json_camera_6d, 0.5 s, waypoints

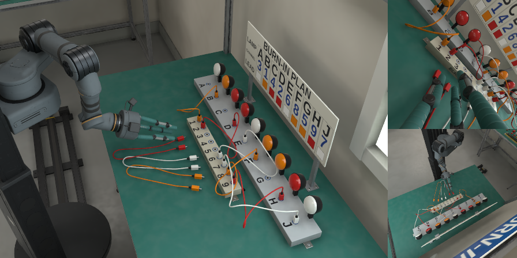R -85 13 1568, 88 16 44, 39 -78 -49, 30. Base. Camera 1945, -2 -73 -68
{"arm": {"position": [-0.085, 0.013, 1.568], "rotation": [-0.262, -0.607, 0.751, 0.389, -0.778, -0.493], "gripper": 0.030}, "base": [0.000, 0.000, 0.000]}

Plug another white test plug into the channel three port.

{"arm": {"position": [-0.075, 0.050, 1.576], "rotation": [-0.212, -0.658, 0.722, 0.396, -0.734, -0.552], "gripper": 0.030}, "base": [0.000, 0.000, 0.000]}
